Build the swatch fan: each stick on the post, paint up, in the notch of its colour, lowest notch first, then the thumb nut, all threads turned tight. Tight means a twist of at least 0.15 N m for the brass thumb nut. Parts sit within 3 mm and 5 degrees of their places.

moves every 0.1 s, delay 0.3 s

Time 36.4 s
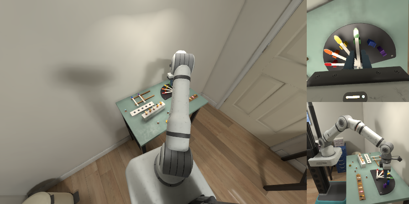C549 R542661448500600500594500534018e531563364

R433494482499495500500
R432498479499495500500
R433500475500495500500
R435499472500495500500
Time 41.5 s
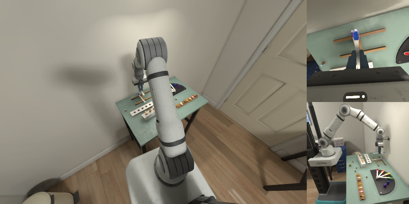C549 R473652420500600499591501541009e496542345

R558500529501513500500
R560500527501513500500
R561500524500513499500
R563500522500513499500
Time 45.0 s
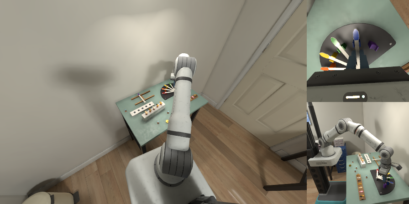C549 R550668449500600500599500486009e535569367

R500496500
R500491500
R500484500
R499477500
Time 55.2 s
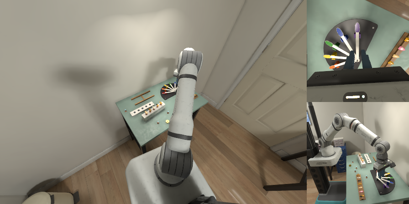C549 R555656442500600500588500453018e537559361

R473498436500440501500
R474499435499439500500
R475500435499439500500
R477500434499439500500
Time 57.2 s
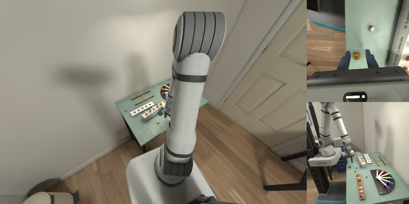C549 R524666355500600500432500573040e522522319

R505500502
R509499505
R512499507
R516500508
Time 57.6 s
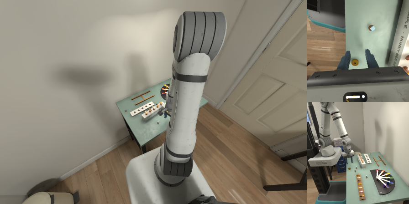C549 R525666355500600500432500573040e522522319

R517500509
R516500509
R515499508
R512499506
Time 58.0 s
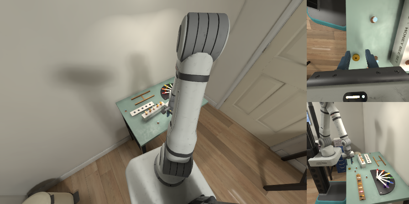C549 R530666358500600500432500573040e524522320

R508499503
R503500502
R501500501
hold
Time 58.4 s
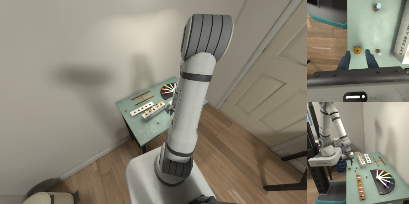C549 R535666361500600500432500573040e527523321

hold
R500503500
R501506500
R501510500
R501512500
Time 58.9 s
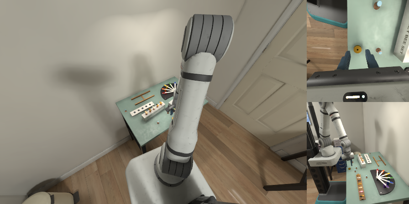C549 R536666361500600500432500573040e528524321

R501514500
R501514500
R500511500
R500508500
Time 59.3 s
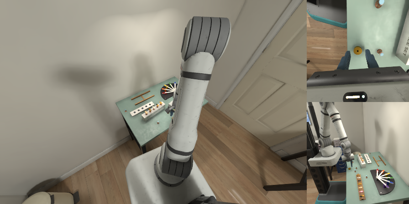C549 R536669361500600500432500573040e529525325

R500504500
hold
hold
R500500500500500500460
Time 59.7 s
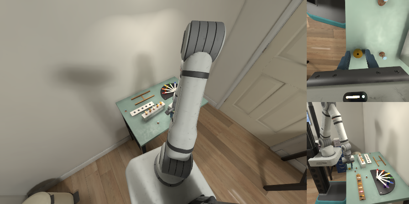C549 R536674361500600500432500573040e530528330

R500500500
hold
hold
hold
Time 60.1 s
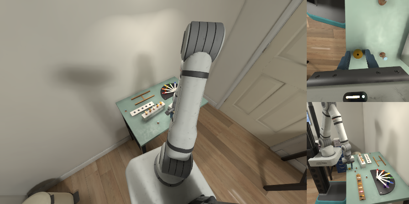C549 R537675361500600500432500573035e530528330

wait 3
R500492500
R500483500
R500471500
R500464503
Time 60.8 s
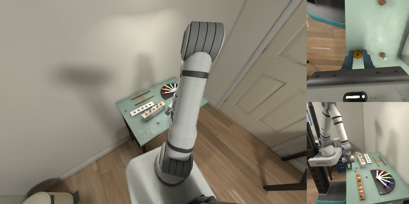C549 R536674361500600500432500573025e530528329

R502461513500498500500
R504463526500495500500
R508473544500492500500
R510483558500490500500
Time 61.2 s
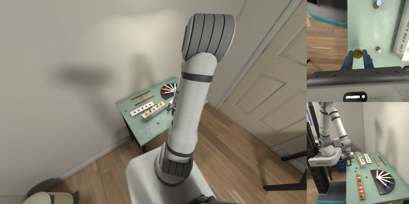C549 R537662362500600500432500573025e528523320

R512493568500489500500
R512498571500488500500
R511501572500487500500
R511501572501487500500
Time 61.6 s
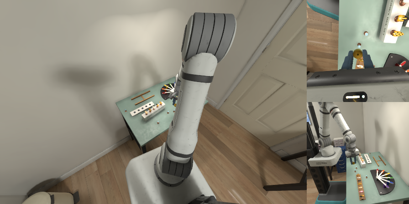C549 R540652380500600500424500565025e527522319

R510501572501488500500
R510502569501489500500
R508504560501490500500
R507505546501492500500
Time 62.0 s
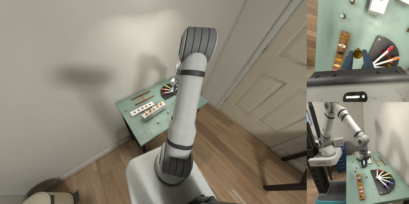C549 R544652409500600499414500550025e530533337

R504504528501495500500
R502503513
R500503504
R500502500
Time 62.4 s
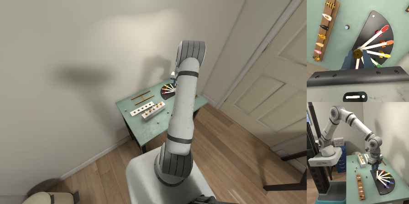C549 R547654431500600500408500539025e533547352

hold
hold
hold
hold
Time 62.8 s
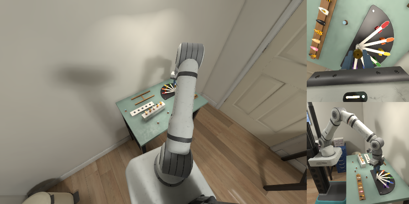C549 R548655433500600500408500538025e533549354

R500503501
R501506502
R501510502
R501512502
R500513501
R500512501
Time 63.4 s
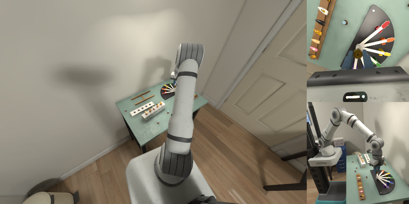C549 R548656433500600500408500538025e533550355

R500508500
R500505499
R500504499
R500504500
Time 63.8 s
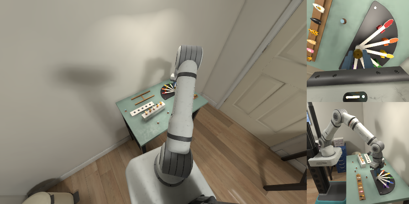C549 R548661434500600500408500538025e534553357

R500505500
R500505500
R500503500
R500502499
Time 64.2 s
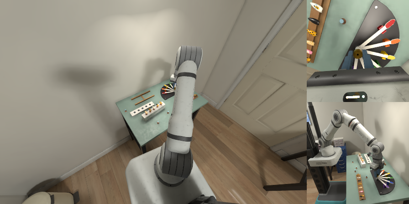C549 R548663434500600500408500538025e534553357

hold
hold
R500502499500511500500
R500501499500525500500
R500501499500542500500
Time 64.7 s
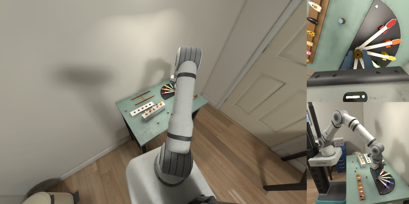C549 R548664434500600500408500538025e534554358

R500501499500553500500
R500501499500560500500
R500501499500562500500
R499501499500563500500
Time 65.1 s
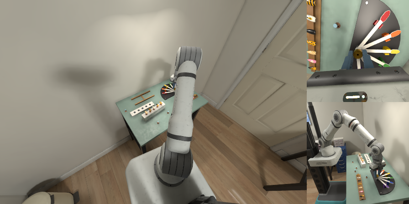C549 R548664434500600500430500571025e534554358

R499501499500562500500
R499501499500562500500
R499501499500562500500
R499501500500562500500
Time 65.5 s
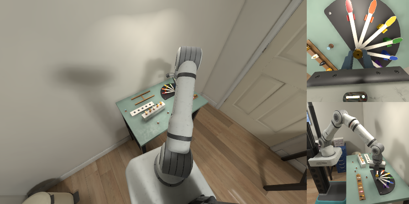C549 R548664434500600500496500600025e534554358

R499501500500562500500
R499501500500563500500
R499501500500563500500
R499501500500562500500
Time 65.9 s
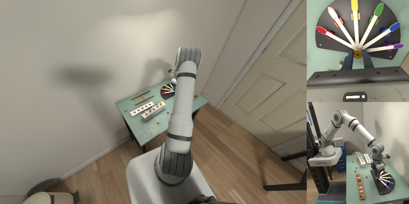C549 R548664434500600500572500569025e534554358

R499501500500562500500
R499501500500562500500
R499501500500562500500
R499501500499562500500
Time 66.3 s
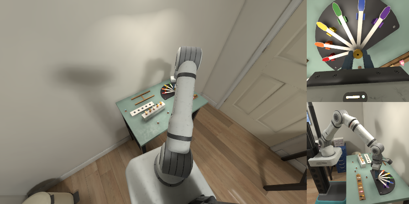C549 R548664434500600500600500491025e534554358

R500501500499562500500
R500501500500562500500
R500501500500562500500
R500501500500562500500
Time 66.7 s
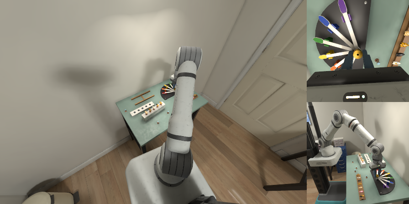C549 R548664434500600500559500419025e534554358

R500501500500562500500
R500501500500562500500
R500501500500562500500
R500502500499562500500
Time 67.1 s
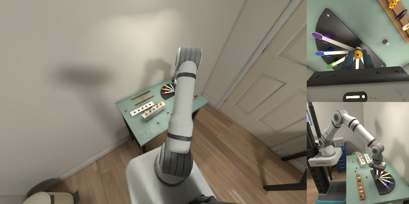C549 R548664434500600500479500402025e534554358

R500502500499559500500
R500501500500547500500
R500501500500532500500
R500501500500516500500
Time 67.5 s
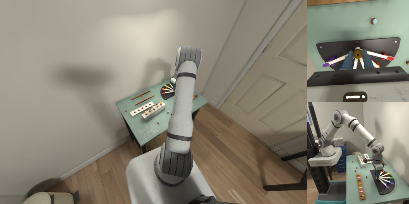C549 R548664434500600500408500461025e534554358

R500501500500506500500
hold
hold
R500502500500499500510
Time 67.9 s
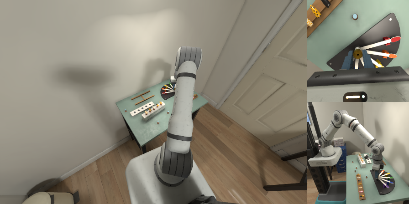C549 R548664434500600500400500499025e534554358

R500502500500499500508
hold
R500500500500500500500
R500499499500498500500
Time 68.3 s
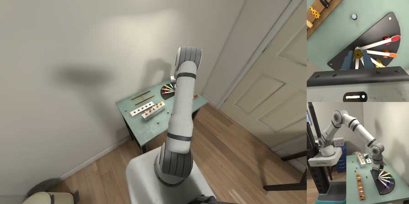C549 R548664434500600500400500500028e534554358

R500499500500487500500
R500499500500474500500
R500499500500459500500
R500499500500448500500
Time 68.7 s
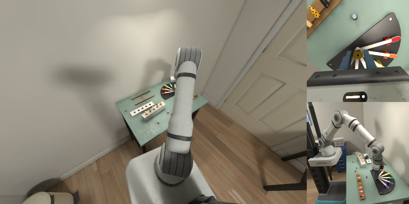C549 R548665434500600500400500497033e534555358

R500499500500443500500
R500499500500441500500
R500499499500441500500
R500499500500441501500
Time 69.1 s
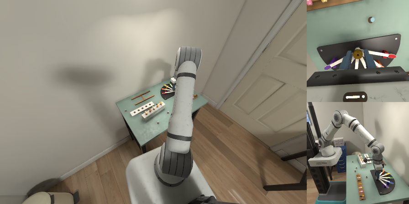C549 R548665434500600500419500442033e534554358

R500499500500441501500
R500500500500441500500
R500500499500441500500
R500500500500441500500
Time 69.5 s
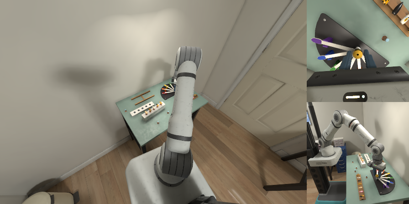C549 R548664434500600500486500401033e534554358

R500500500500442500500
R500500500500442500500
R500500500500441500500
R500499500500441500500
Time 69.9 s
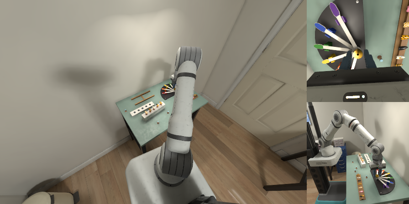C549 R548664434500600500563500422033e534554358

R500500500500441500500
R500500500500441500500
R500500500500441500500
R500500500500441500500
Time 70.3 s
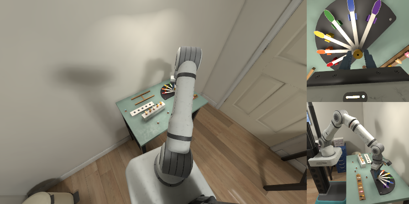C549 R548664434500600500600500492033e534554358

R500499499500441500500
R500500499500441500500
R500500500500441500500
R500500500500441500500
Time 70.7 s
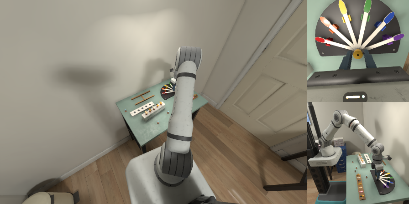C549 R548664434500600500567500574033e534554358

R500499500500441500500
R500499500500444500500
R500500500500457500500
R500500500500473500467
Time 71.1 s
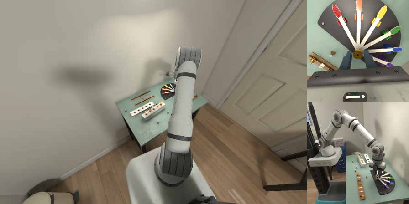C549 R548664434500600500492500600033e534554358

R500500500500487500500
hold
R500500500
R500500500500503500500
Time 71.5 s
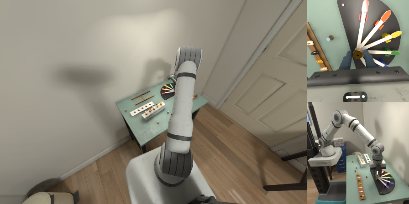C549 R548664434500600500451500587030e534554358

R500500500500512500500
R500500500500525500500
R500500500500542500500
R500500500500555500500
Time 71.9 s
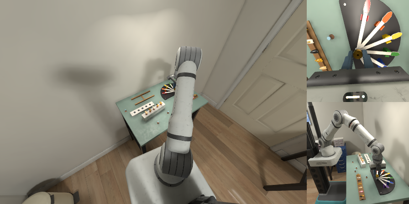C549 R548664434500600500452500588025e534554358

R500500500500562500500
R500500500500564500500
R500500500500564500500
R500500500500564500500
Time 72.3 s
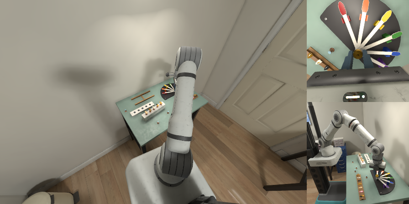C549 R548664434500600500511500599025e534554358

R500500499500564500500
R500500499500564500500
R500500499499564500500
R500500499499565500500
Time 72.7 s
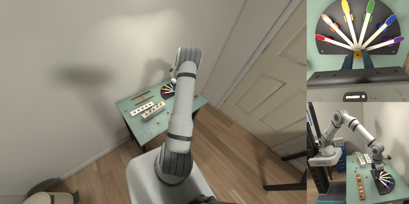C549 R548664434500600500584500555025e534554358

R500500499499565500500
R499500499500564500500
R499500499500564500500
R499500499500564500500
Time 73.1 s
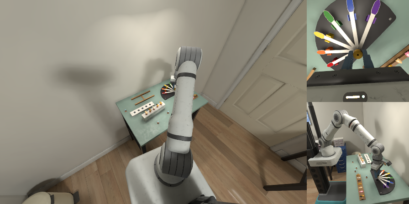C549 R548664434500600500595500469025e534554358

R499500499499564500500
R499500500499564500500
R499500500499564500500
R499500500500564500500
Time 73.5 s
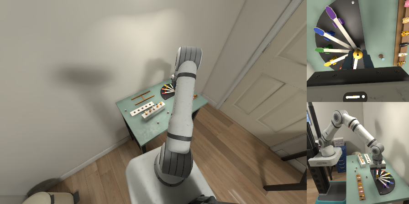C549 R548664434500600500537500407025e534554358

R499500500500564500500
R499500500500564500500
R499500500500564500500
R499500500500562500500
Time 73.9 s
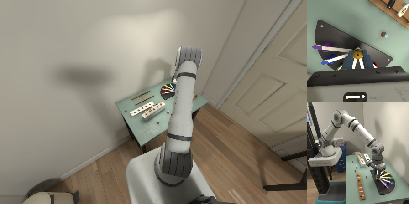C549 R548664434500600500442500418025e534554358

R499500500500549500500
R499500500500532500500
R499500500500516500500
hold
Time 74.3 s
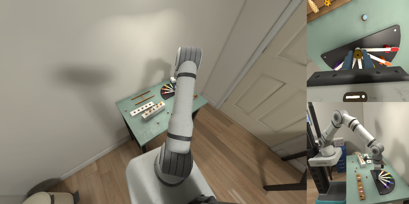C549 R548664434500600500402500480025e534554358

hold
hold
R500500500500499500510
R500500500500499500508
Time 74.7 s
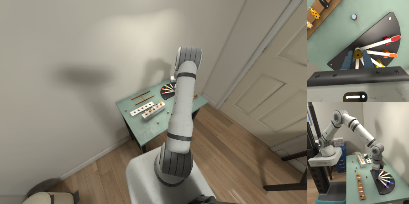C549 R548664434500600500400500500025e534554358

hold
R500500500
R500500500500493500500
R500500500500481500500
R500500500500466500500
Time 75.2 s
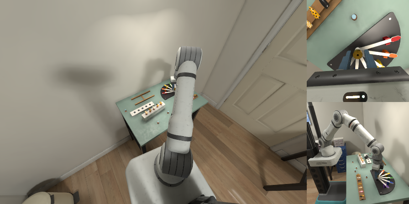C549 R548665434500600500400500500033e534554358

R500499500500453500500
R500499500500445500500
R500499500500442500500
R500500500500441500500
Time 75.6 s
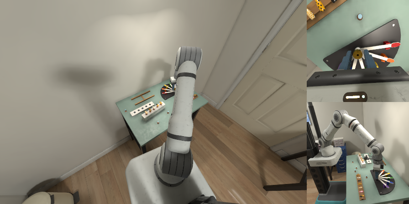C549 R548665434500600500403500476033e534554358

R500500500500441500500
R500500500500441500500
R500500500500441500500
R500500500500441500500
